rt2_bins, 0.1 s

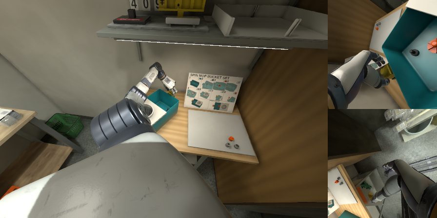R 304 -327 214, 33 86 -40, 19 -47 -86, 96, tips 15 -12 123, 21 106 124, 4 106 125, -13 107 122, -28 104 102. L 466 658 167, 36 14 -92, -34 94 1, 49, tips 14 -14 125, 24 -78 126, 6 -78 126, -10 -41 57, -22 -41 52. Base. Head 62 49. Camera 87 69 752, 31 58 -76, 88 -47 0

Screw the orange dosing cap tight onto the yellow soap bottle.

0 128 128 128 128 128 128 0 128 128 128 128 128 128 128 128 128 128 128 128 128 128 128 131 121 140 130 127 130 122 128 128 128 128 128 128 128 128 128 128 128 128 128 128 127 128 128 128 128 128
